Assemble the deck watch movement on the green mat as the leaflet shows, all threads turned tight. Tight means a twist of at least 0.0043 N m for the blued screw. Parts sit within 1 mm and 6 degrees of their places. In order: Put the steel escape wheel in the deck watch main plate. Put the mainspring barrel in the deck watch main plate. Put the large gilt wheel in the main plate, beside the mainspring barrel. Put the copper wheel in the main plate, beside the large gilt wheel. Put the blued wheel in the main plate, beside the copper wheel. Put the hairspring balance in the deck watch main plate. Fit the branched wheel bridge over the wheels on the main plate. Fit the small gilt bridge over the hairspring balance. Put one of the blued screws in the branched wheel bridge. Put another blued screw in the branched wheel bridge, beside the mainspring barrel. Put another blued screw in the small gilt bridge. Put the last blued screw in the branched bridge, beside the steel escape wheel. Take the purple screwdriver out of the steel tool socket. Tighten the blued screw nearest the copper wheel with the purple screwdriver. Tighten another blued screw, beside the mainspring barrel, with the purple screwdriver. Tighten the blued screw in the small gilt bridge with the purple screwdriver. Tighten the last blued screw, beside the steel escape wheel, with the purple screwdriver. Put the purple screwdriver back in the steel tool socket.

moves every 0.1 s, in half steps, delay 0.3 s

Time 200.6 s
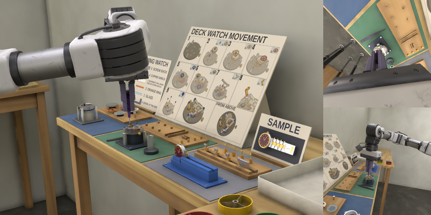C515 R474590594500600501599500490008e480535503

R502504499500624500500
R502504499500624500500
R502504499500624500500
R502504499500624500500
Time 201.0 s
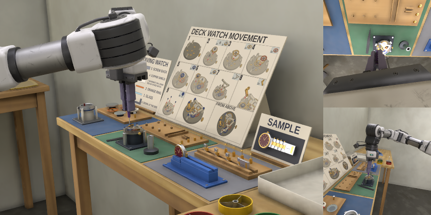C515 R474590594501600501554501416008e479532503

R502504499500626500500e496480501
R502504499500618500500
R502500499500574500500
R500496500500530500500
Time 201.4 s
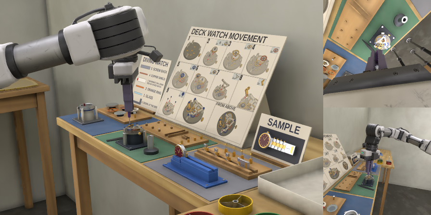C515 R474590594501600501468501405008e478527503

R500494500
hold
hold
hold
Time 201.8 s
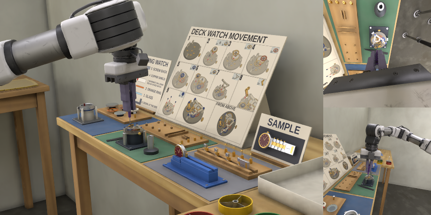C515 R474589593501600501430501428008e477524503

R500502500500454500500
R500502500498408501500
R500502500497388500500
R498502501499388498500
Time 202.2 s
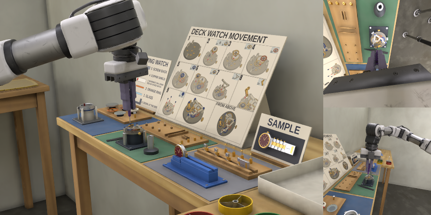C515 R474589593501600501432501426008e477525502

R498500501500388500500
R500500500500388500500
R500500500500388500500e504524499
R500500500500388500500
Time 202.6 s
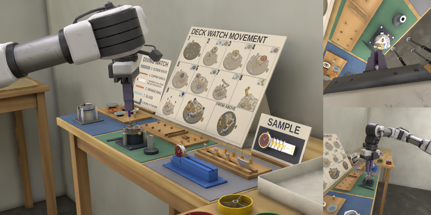C515 R474589594501600500507500400008e478529503

R498500501498388501500
R500500500499388498500
R499502498500388500500
R499500498500388500500
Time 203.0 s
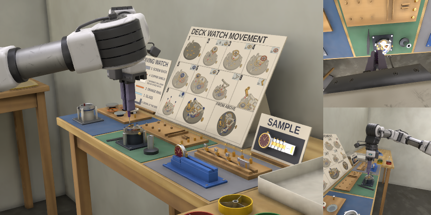C515 R474589594501600501578500437008e479534503

R500500500498388501500
R500500500498388501500
R500500500500388500500
R499500498500396500500e502516499
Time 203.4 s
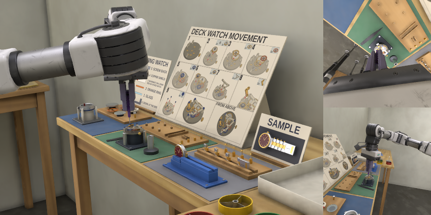C515 R474589594501600501599499515008e480537503

R500504497500434500500
R500508500500484500500
R501506502500546500500
R501506502500596500500
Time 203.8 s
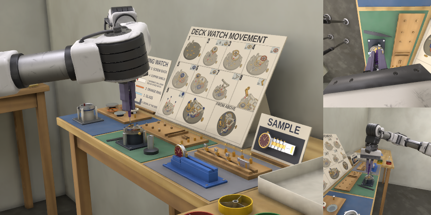C515 R474589593500600501561499579008e480540503

R501506502500618500500e500494500
R501506502500624500500
R501504502499624498500
R501504502500624497500
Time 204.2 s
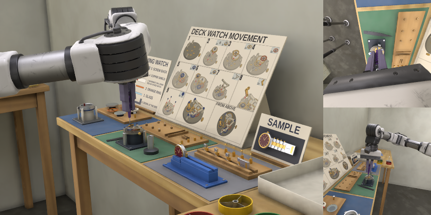C515 R474590593500600501588500548008e480538503

R503504500502626499500
R502504499502626499500
R502504499500624500500e497486500
R502504499500624500500
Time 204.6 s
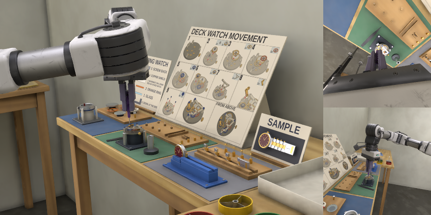C515 R474590594501600501592499462008e479535503

R502504499500624500500
R502504499500624500500
R500504500500626500500e496480501
R500504500500626500500
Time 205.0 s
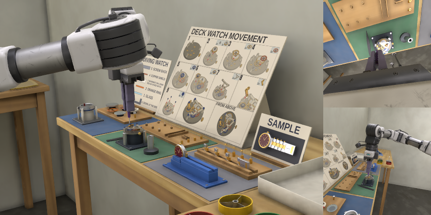C515 R474590594501600501528501404008e479531503

R502504499500624500500
R502504499500616500500
R502500499500576500500
R500496500500522500500
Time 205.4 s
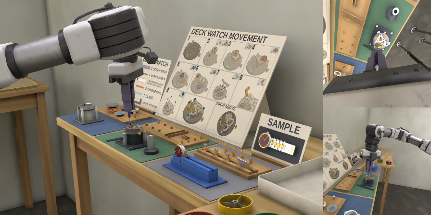C515 R474590594501600501442501419008e478526503

R500496500500456500500e504516499
R500498500500406500500
R501500502498384501500
R500500500497380500500
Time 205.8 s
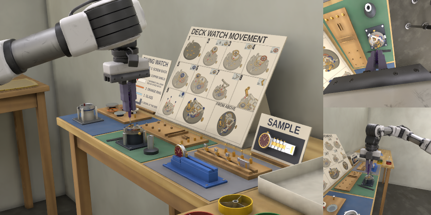C515 R474589593501600500416501446008e477525503

R498500501500378500500
R498502501500378500500
R500502500500378500500
R498500501500378500500
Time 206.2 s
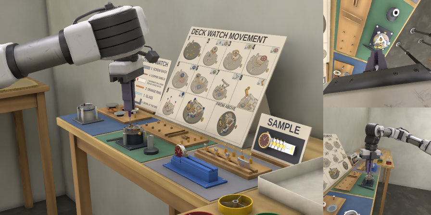C515 R474589594501600500485500401008e478530503

R497500500500378500500
R499500498500378500500
R500500497497378500500e504524502
R500500500497378500500
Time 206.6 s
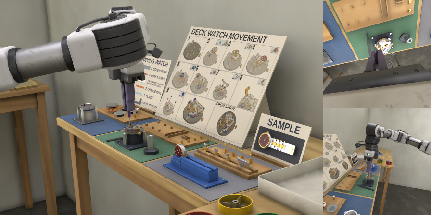C515 R474589594501600501568500426008e479534503

R500500500500378500500
R500502500500386500500
R500504500500428500500
R500508500498480501500
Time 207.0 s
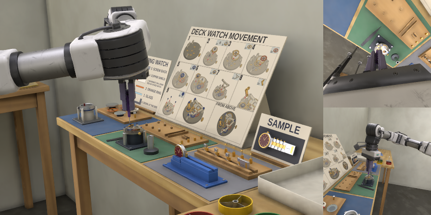C515 R474589594501600500600499507008e480538503

R500506500500540500500
R500506500500586500500
R500506500500608500500
R500506500500614500500e499492498
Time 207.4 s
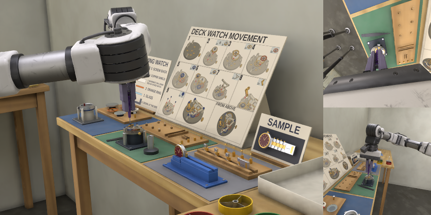C515 R474590594501600501590499544008e480539503

R502504499500614500500
R502504499501614502500
R502504499500614500500
R500504500500606500500
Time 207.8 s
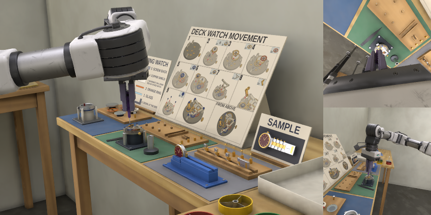C515 R474590594501600501595499469008e480536503

R500504500500568500500
hold
R500500500500506500500
R500496500
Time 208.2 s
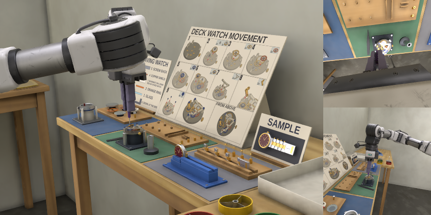C515 R474590594501600501548500412008e479533503

hold
R500496500
hold
hold
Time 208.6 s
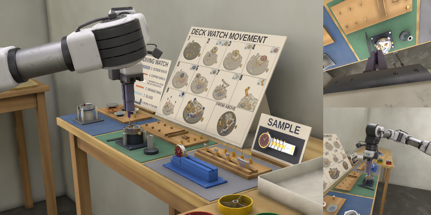C515 R474589594501600501543500410008e479532503

R500502500500454500500e503514503
R498502501500408500500
R498502501500390500500
R500500500500388500500
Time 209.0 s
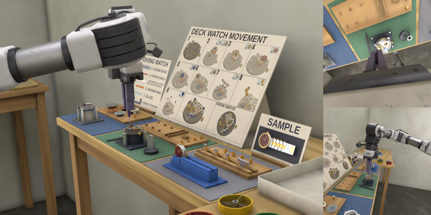C515 R474589594501600501546500411008e479533503

R500500500500388500500
R500500500497388500500
R500502500497388500500
R500500500500388500500
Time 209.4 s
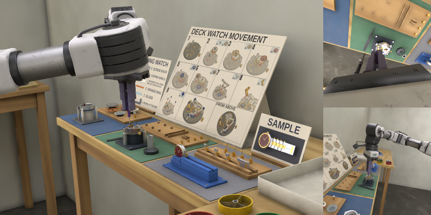C515 R474589594501600501596500472008e480537503

R500500497500388500500
R500500497500388500500
R500500500498388501500e503522503
R500500500498388501500
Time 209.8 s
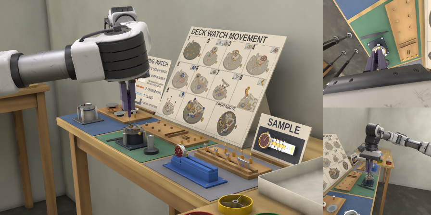C515 R474589594501600501586499551008e480539503

R500502500500388500500
R502500499500388500500
R502500499500388500500
R500500500500396500500
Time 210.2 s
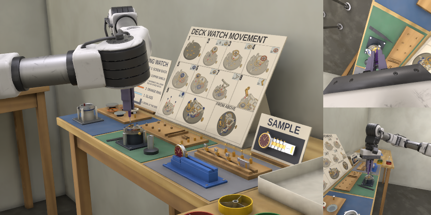C515 R474589594500600501520499598008e480543504

R500504500500434500500
R500506500499482498500
R500506500499540498500
R500506500500584500500
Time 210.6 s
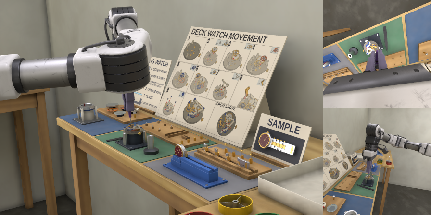C515 R474589593500600501447499585008e480544504

R500506500501606502500
R500506500500612500500e500498500
R500506500500612500500
R500506500500612500500
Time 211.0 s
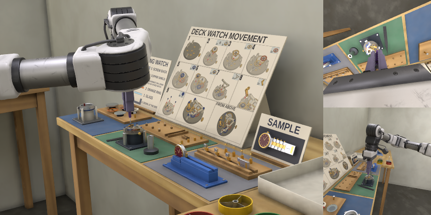C515 R474590594501600501479499598008e480543503

R500506500500612500500
R500506500500612500500
R500506500500610500500
R500506500500604500500e500500500
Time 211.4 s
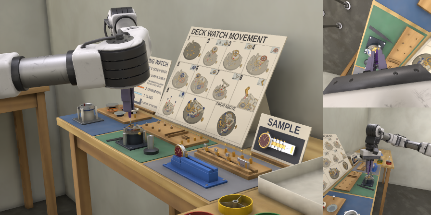C515 R474590594501600501556499583008e480541504

R500504500500568500500
hold
R500500500
R500496500
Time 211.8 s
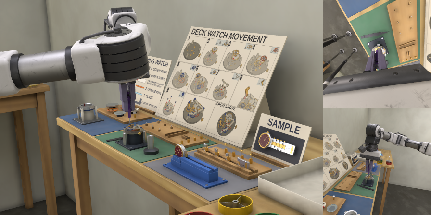C515 R474590594501600500597499523008e480540504

hold
hold
hold
R500496497500468500500
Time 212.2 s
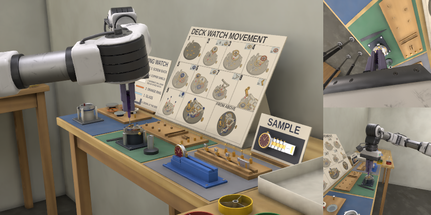C515 R474589594501600500598499518008e480539504

R499492496500434500500
R496494493501412502500
R496496490500402500500
R495498488500398500500
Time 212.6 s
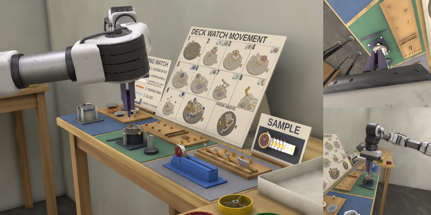C515 R474589593501600500594499533008e480540503

R495498488498396501500
R496498490498396501500
R496498490500396500500e498496489
R495500488500398500500e497484487
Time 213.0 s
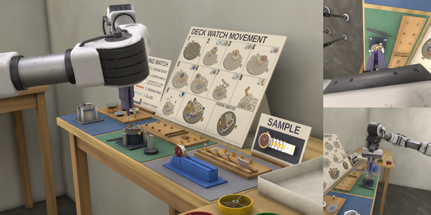C515 R473588591501600501549499587008e480542501

R495500488500398500500e497490487
R495502488500396500500e498504489
R496502490500396500500
R496502490500398500500
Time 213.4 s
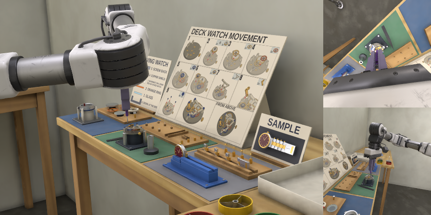C515 R472587589500600501476499597008e479540499

R496504490500402500500
R498504491500416500500
R499504496500436500500
R499502498500464500500
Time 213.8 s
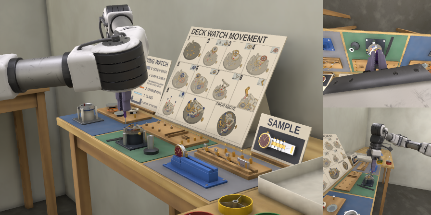C515 R471588587500600501416499554008e479543496

R499502498500486500500
hold
R500500500
hold
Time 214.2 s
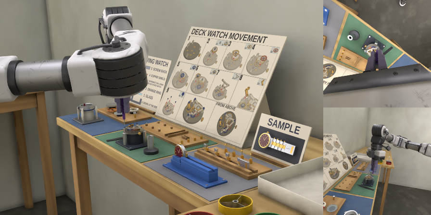C515 R471589586500600501402500517008e479544496

hold
R500502500
R501504502498500501500
R501506502
R500506500498508501500
R500504500500550500500
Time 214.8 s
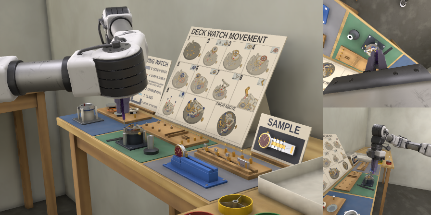C515 R471589586500600501401499517008e479545496

R500506500500594500500
R500504500499618498500e500494500
R500504500497624500500
R500504500498624501500
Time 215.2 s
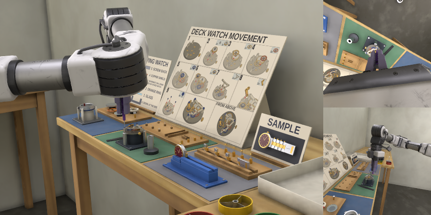C515 R471589586499600501413499549008e479543496

R500504500500624500500
R500504500500624500500
R500504500500622500500
R500504500499622498500
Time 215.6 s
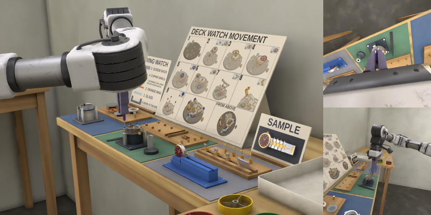C515 R471589586499600501484499599008e479541496

R500504500497624500500
R500504500498624501500
R500504500500624500500
R500504500500624500500e496484498
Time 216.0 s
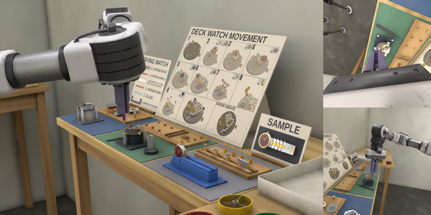C515 R471589586500600501567500574008e478536496

R500504500500624500500
R500504500498624501500
R500504500498624501500
R500504500497622500500
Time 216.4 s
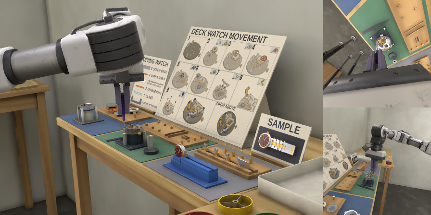C515 R471589586499600501600501493008e477532495

R500504500499622498500e495478504
R501502502500624500500
R501502502500624500500
R501502502500624500500
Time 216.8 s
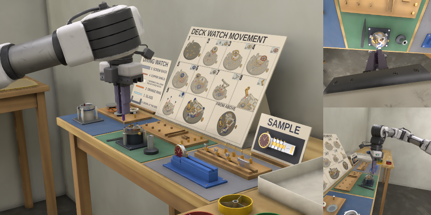C515 R471590586500600501557501418008e476526495

R500502500500622500500
R500502500500622500500e499496498
R500502500498614501500e503508500
R500498500498572501500
